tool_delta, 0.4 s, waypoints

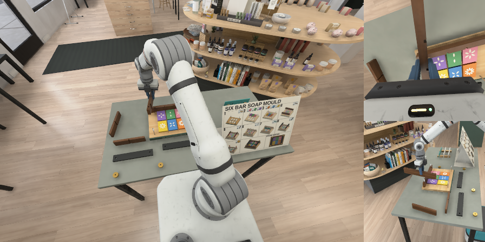R -193 598 634, -1 100 0, 100 1 -1, 18. Base. Camera 1563, 0 80 60, 100 0 0

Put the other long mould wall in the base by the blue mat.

R447578499499500423482 B500500500
